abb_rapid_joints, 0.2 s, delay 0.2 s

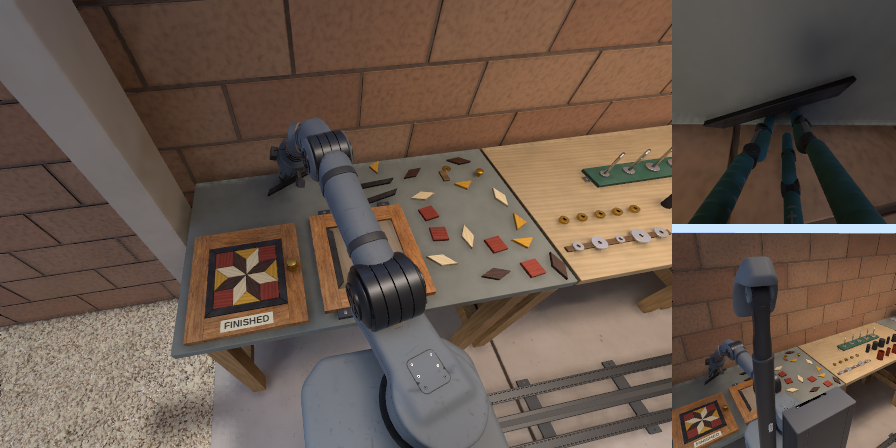R joints -15 5 72 52 12 29 -67, 847 196 24, 49 23 -84, -74 62 -26, 30. Torso joints 781. Base. Head -10 52. Camera 14 156 768, 61 -11 -79, -17 -99 0
MoveAbsJ [-15.1,5.1,72.2,51.9,12.4,29.2,-67.0], vmax, fine, tool0;
g_MoveTo 30.2;
Set_torso [780.7];
Set_base [0.0,0.0,0.0];
Set_head [-9.9,52.0];

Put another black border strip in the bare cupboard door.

MoveAbsJ [-13.5,3.8,67.9,62.4,21.1,23.1,-73.5], vmax, fine, tool0;
Set_base [0.2,-0.2,0.0];
Set_head [-10.0,51.9];
